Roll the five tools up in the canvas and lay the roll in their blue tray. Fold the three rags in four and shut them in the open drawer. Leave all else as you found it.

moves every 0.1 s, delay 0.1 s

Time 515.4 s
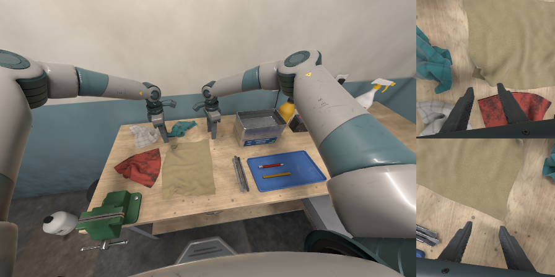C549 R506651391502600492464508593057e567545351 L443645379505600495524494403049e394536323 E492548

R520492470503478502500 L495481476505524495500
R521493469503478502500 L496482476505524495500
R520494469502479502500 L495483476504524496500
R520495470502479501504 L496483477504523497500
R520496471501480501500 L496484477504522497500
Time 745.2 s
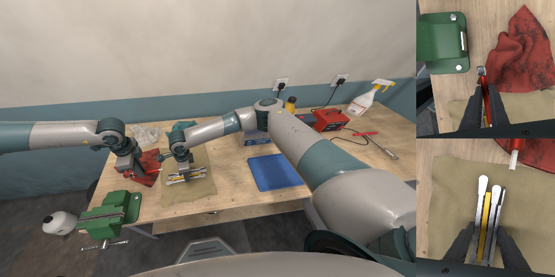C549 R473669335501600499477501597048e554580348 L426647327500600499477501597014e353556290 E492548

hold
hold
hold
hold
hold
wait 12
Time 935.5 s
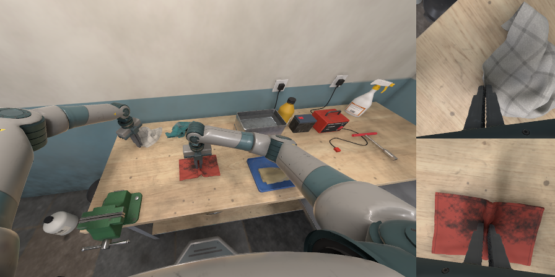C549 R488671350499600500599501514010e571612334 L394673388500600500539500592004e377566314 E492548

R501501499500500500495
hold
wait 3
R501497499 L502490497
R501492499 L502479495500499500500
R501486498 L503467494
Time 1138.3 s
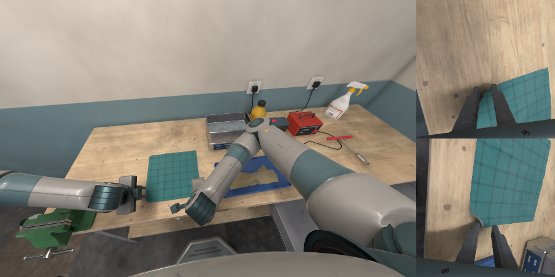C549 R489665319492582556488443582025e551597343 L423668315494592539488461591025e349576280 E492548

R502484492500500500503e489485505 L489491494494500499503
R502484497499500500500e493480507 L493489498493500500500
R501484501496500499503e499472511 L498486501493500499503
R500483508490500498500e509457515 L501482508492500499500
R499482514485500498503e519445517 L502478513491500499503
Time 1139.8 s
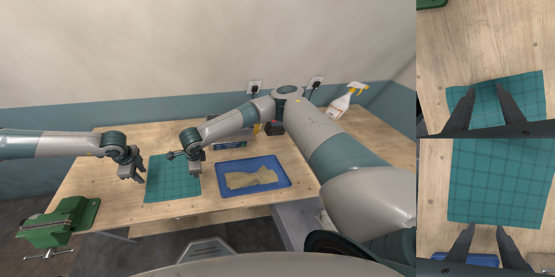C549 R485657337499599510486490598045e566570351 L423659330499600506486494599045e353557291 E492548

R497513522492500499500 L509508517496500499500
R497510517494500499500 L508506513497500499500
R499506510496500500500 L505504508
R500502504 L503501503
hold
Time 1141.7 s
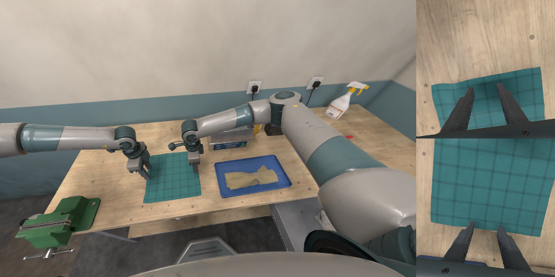C549 R484665345500600499486501599048e566575350 L425665337500600500486500599048e359560298 E492548

R500517501 L500517500
R500515500 L501515499
R500512500 L501512499
R501507500 L501507499
R501503500
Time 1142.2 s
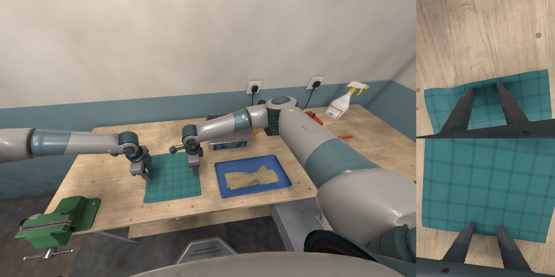C549 R483672346500600499486501599048e565579349 L425672337500600500486500599048e360565298 E492548

hold
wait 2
R501500499 L501500499
R501501499 L501501499
R501502499 L501502499
R501503499 L501502499
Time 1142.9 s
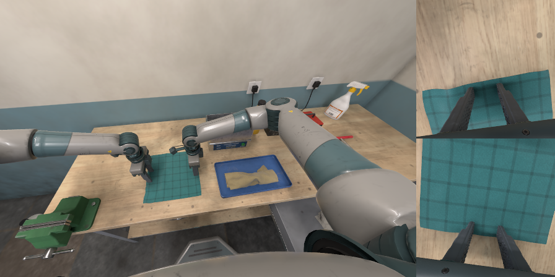C549 R483673346500600499486501599048e565580349 L425672337500600500486500599048e360565298 E492548

R501503499500500500493 L501502499500500501495
L501502499
hold
R501502499 L501502499500500500500
R501502499500500500495 L501502499500500500493
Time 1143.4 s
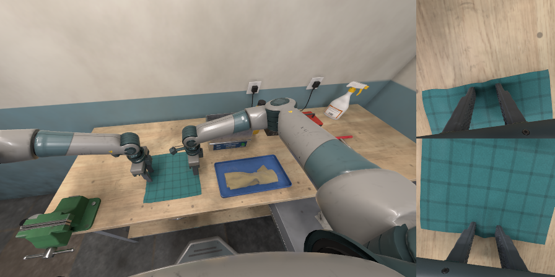C549 R483673347500600500486500599041e564580349 L425673337499600500486500599043e360566299 E492548

hold
hold
L500501499
R501502498500500500495 L500501499500500500495
hold
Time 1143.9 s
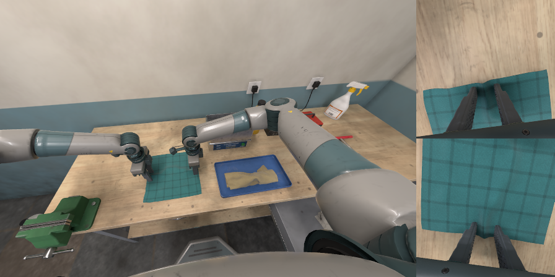C549 R483673347500600500486500599032e564580349 L425673337499600500487500599032e360566299 E492548

hold
R501501499
R501501499499500500496 L501502499500500500496
R501502499
L501501499
hold
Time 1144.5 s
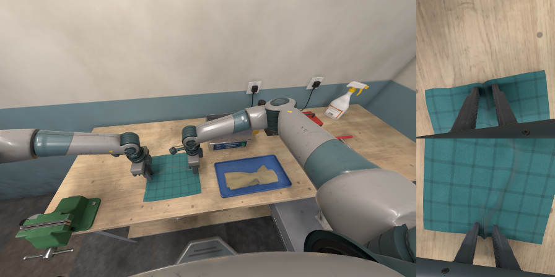C549 R483673346500600500486500599028e564580349 L425673337500600500487500599028e360566299 E492548

R501502499500500500494 L501501499500500500494
L501502499
hold
hold
R501502498500500500495 L500501499500500500495
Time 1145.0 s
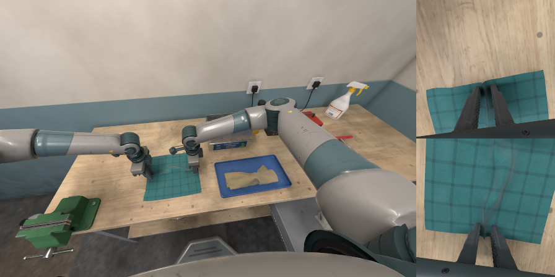C549 R483673347500600500486500599022e564580349 L425673337500600500487500599022e360566299 E492548

hold
hold
L500502499
R502502499500500500496 L500502499500500500496
hold
hold
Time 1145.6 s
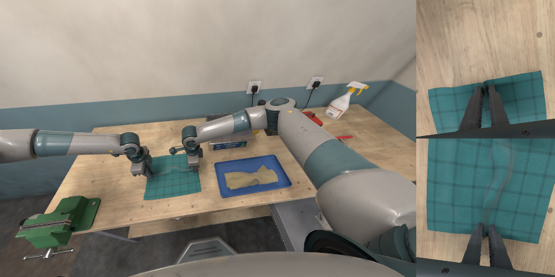C549 R483673346500600500486500599013e564580349 L425673337500600500487500599013e360566299 E492548

hold
R501502499499500500495 L501501499500500500495
hold
L501502499
hold
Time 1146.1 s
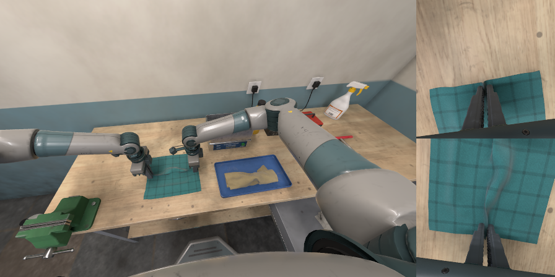C549 R483673347500600500486500599008e564580349 L425673337500600500487500599007e360566299 E492548

R501502499500500500495 L500502499500500500495
hold
L500501499
hold
hold
L501502499
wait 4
R501498500 L500497500
R501493502 L499492502
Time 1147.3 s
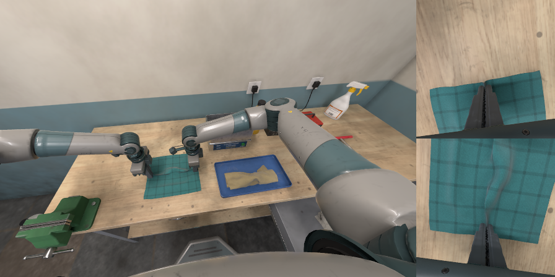C549 R483673347500600500486500599003e564580349 L425673337500600500487500599002e360566299 E492548

R501487503 L499486504
R501481504 L499481505500499500500
R501478505 L500478506
R501477506 L499476507
R501476507 L499476508
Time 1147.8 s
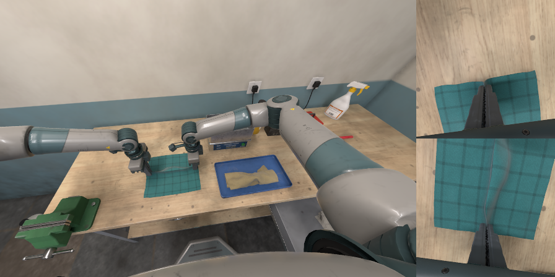C549 R483668348500600500486500599003e565577349 L424668339500600500486500599002e360563298 E492548

R501477508 L499476509
R500477509501500500500 L499477511
R500477510 L499477512501500500500
R499476513502500500500 L499476515502500501500
R499476517503500500500 L498476517503500501500e503486504
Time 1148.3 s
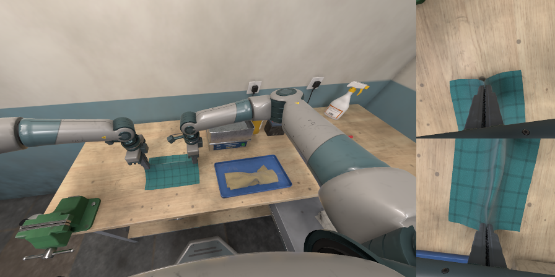C549 R483658351500600500486500599003e566571350 L424658343500600500486500599002e359558298 E492548

R498475521504500501500e498490501 L498475521504500501500e504485504
R498476523505500501500e498482502 L498475524505500501500e504485504
R497476525506500501500 L498476525506500501500
R497477525507500501500 L498477525507500501500
R497479523507500501500 L497479523507500501500
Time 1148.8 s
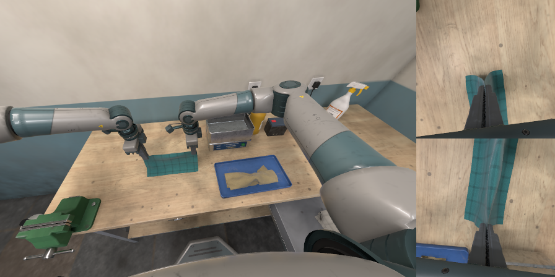C549 R482649360499600506486494599003e565565351 L422649352499600506486494599002e360552299 E492548

R498482521507500501500 L497482521508500501500
R499486519508500501500 L498486518508500501500
R499489517508500501500 L499489516508500501500
R499491515509500502500 L500491514508500501500
R499493513508500502500 L500492513508500501500
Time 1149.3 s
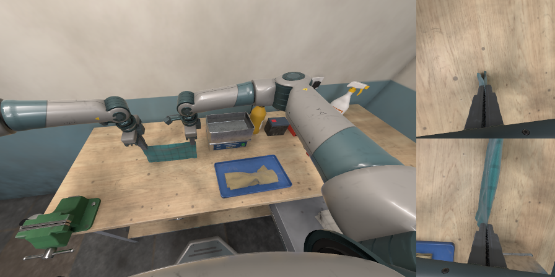C549 R480642369498599516486484598003e565559351 L421642361498599516486484598002e360549298 E492548

R499494511508500501500 L500493511508500501500
R500495508506500501500 L499494509507500501500
R500496504
hold
hold
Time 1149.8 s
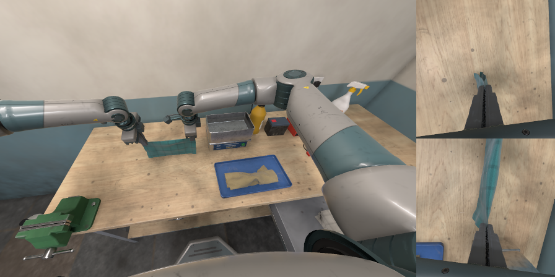C549 R479640374496597525487475596003e565558351 L420639366497597526486474596002e359549297 E492548

hold
L502499499
hold
hold
hold
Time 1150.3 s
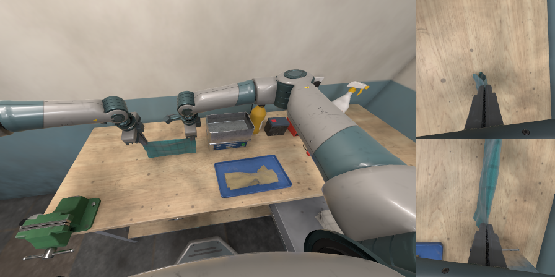C549 R479640374496597525487474596003e565558351 L420639366497596526487474596002e359549297 E492548

L501499499
hold
hold
hold
hold
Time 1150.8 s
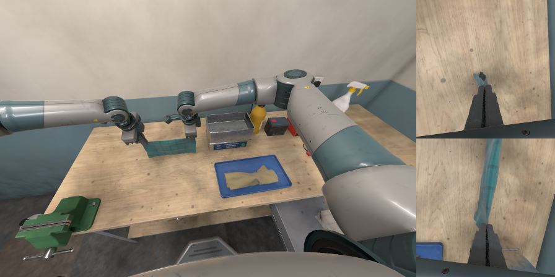C549 R479640374496597525487474596003e566558351 L420640366497597526487474596002e359549297 E492548

hold
hold
hold
hold
hold
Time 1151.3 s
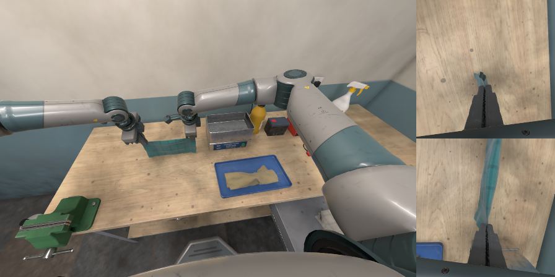C549 R479640374496597525487474596003e566558351 L420640366497597526486474596002e359549297 E492548

hold
hold
R502502497502500500500 L502502496501500501500
R502505494504500501500 L502505494502500501500
R503509491506500501500 L502509490504500501500
R503511489507500501500 L502511489505500501500
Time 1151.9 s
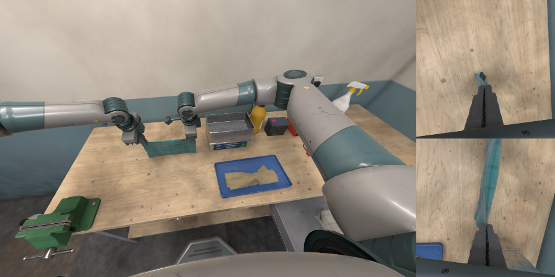C549 R480640374496596527487473595003e566558351 L421640365496596527487473595002e359550297 E492548

R503513487507500501500 L503512487506500500500e497509496
R502514486507500501500 L503513487506500501500
R503515485507500501500 L503514486505500501500
R503515484508500501500 L504515484505500501500
R504516483508500501500e495513499 L504516483505500501500
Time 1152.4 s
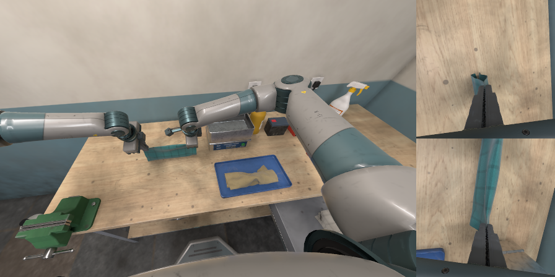C549 R480646369495593536487463592003e566563351 L421646361495594534487466593002e357553295 E492548

R503517481508500501500e494514499 L504517481505500501500
R504517480507500501500 L503517480505500501500
R504518479507500501500 L503517479506500500500
R504518479507500501500 L504517480506500500500
R504518480507500501500 L504517480505500500500
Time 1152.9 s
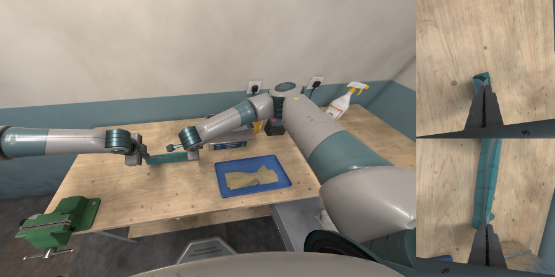C549 R481653362494589546488454588003e564568351 L422653353494591540487459590002e355560292 E492548

R503517480507500501500 L504517480505500501500
R504516481507500501500 L503517480504500501500
R504516480507500501500 L504517480504500501500e500516497
R504517480506500501500 L504517480504500501500
R504517480506500501500 L504517480504500501500
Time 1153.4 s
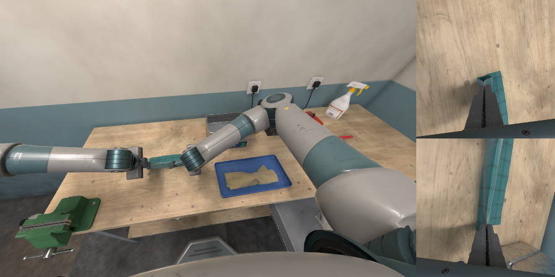C549 R483661354492583555489445583003e561577349 L423661345494588546487453587002e353568289 E492548

R505516480506500501500 L504517480504500501500
R504515481506500501500 L503515481504500500500
R504514483505500501500 L503514482503500500500
R503512486504500500500e491515495 L503512485503500500500
R503509488504500500500e493510497 L503509489
